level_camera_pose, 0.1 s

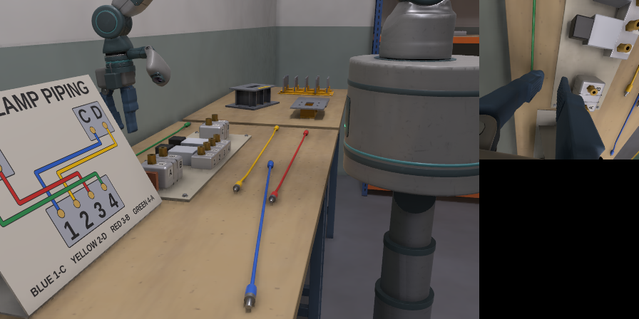R -266 254 1141, 11 99 -2, 92 -11 -37, 28. Base. Camera 374, 0 28 96, 100 0 0
R434563535511599498592489463028 B500500500

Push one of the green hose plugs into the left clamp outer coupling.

R424571528509600498596491472027
